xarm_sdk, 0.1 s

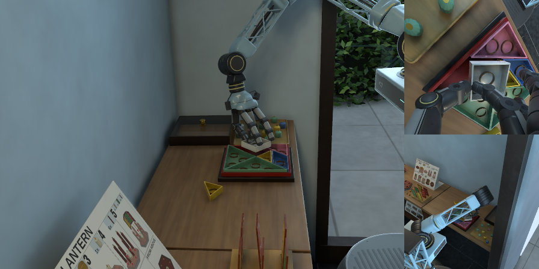R 644 -82 882, -15 19 -97, -59 77 25, 0, tips 0 -12 175, 30 94 176, 0 8 178, -30 95 176. Base. Camera 762 1536 1551, 3 -93 -37, -100 0 -6
arm.set_servo_cartesian([643.7, -81.7, 882.0, 165.7, -0.2, -142.3])
arm.set_gripper_position(0)
arm.move_thumb(0.0, -11.8, 175.0)
arm.move_index(30.3, 94.0, 175.9)
arm.move_middle(0.0, 8.0, 177.8)
arm.move_ring(-30.3, 95.5, 175.8)
base.move(0.0, 0.0, 0.0)

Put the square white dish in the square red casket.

arm.set_servo_cartesian([643.3, -81.7, 879.2, 166.0, -0.6, -141.8])
arm.move_thumb(0.0, 7.0, 165.3)
arm.move_index(30.3, 94.1, 175.8)
arm.move_middle(0.0, -22.8, 160.0)
arm.move_ring(-30.3, 95.1, 175.9)
base.move(0.1, 0.0, 0.0)
